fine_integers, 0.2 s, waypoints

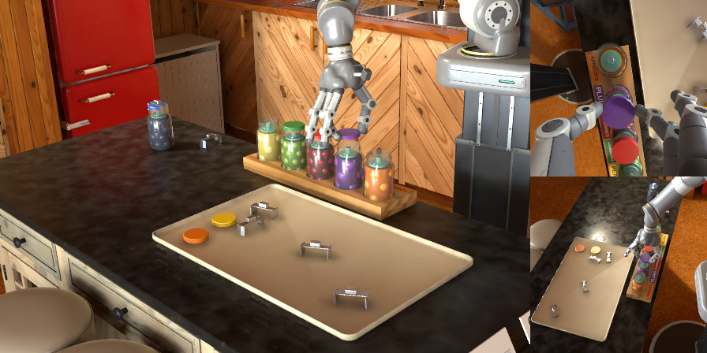R 388 -216 182, 7 16 -98, 91 -42 -1, 51, tips 0 -39 176, 30 95 177, 0 36 178, -30 98 175. Base. Camera 1980 683 816, -75 -55 -38, -57 82 -5
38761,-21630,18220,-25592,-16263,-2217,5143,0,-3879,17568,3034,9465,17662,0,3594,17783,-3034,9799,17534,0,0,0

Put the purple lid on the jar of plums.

38757,-21533,17911,-25597,-16261,-2216,3648,0,-2452,17267,3034,9458,17668,0,1490,17275,-3034,9797,17541,10,-1,-1
